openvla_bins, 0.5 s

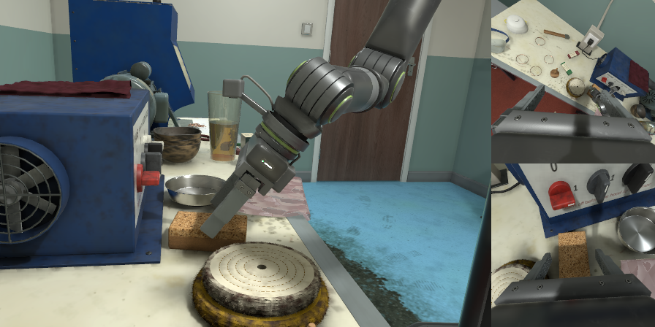R -39 66 542, -63 74 23, 5 -26 96, 86. L 223 -203 258, -71 70 7, -47 -54 70, 110. Camera 251, 5 -96 -26

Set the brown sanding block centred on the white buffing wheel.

119 141 132 128 128 128 199 128 128 128 128 128 128 255
